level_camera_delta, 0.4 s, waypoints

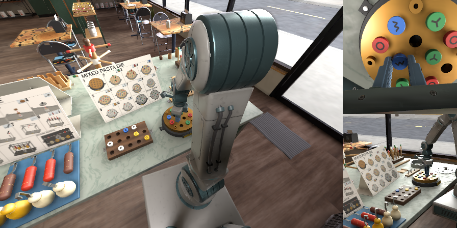R 39 552 424, 0 100 -1, 33 1 94, 24. Camera 627, 0 77 64, 100 0 0

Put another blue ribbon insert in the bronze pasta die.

R500509500500500499486
